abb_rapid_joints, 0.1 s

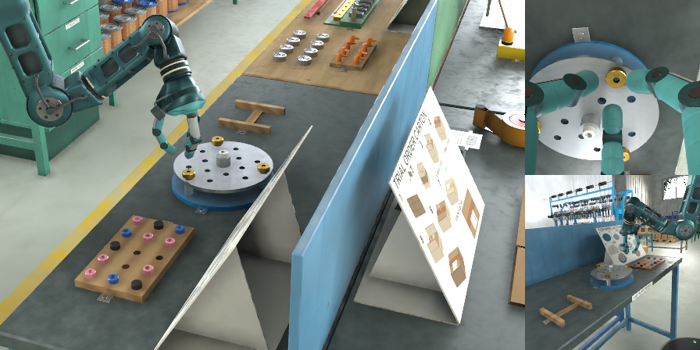R joints 13 7 120 -38 -104 -129, 392 -141 140, 1 0 -100, -16 99 0, 27, tips 0 -22 153, 19 11 152, -19 11 153. Torso joints 794. Base. Camera -131 -1537 940, 39 77 -50, 89 -45 1
MoveAbsJ [13.2,6.8,119.6,-37.9,-104.5,-129.5], vmax, fine, tool0;
g_MoveTo 27.5;
Set_thumb [0.0,-22.2,152.5];
Set_index [19.3,11.1,152.4];
Set_middle [-18.8,10.9,152.6];
Set_torso [794.2];
Set_base [0.0,0.0,0.0];

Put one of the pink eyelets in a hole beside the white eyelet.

MoveAbsJ [19.4,0.8,126.1,-37.7,-104.5,-131.0], vmax, fine, tool0;
g_MoveTo 27.7;
Set_thumb [0.0,-21.5,152.1];
Set_index [19.2,11.6,152.3];
Set_middle [-18.9,11.0,152.5];
